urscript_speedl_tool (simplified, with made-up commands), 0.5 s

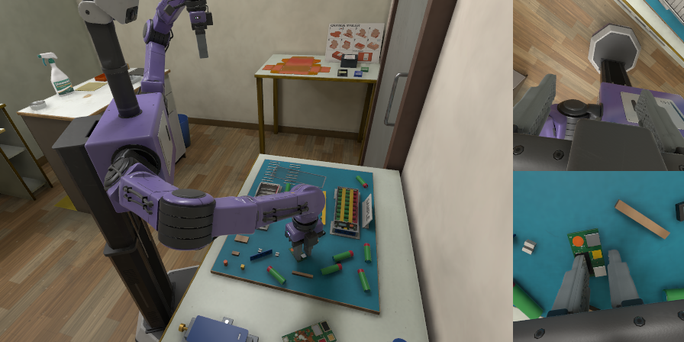R 103 694 530, 0 100 0, 91 0 41, 25. L -197 229 1033, 0 100 0, 19 0 -98, 94. Base. Camera 723, -3 59 81, 100 5 0

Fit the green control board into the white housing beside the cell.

right: speedl(in_tool([0.000, 0.000, -0.006, 0.00, 0.00, 0.00]), a=5)
right: rq_move(237)
left: speedl(in_tool([0.000, 0.000, 0.000, 0.00, 0.00, 0.00]), a=5)
left: rq_move(0)
set_base([0.000, 0.000, 0.000])
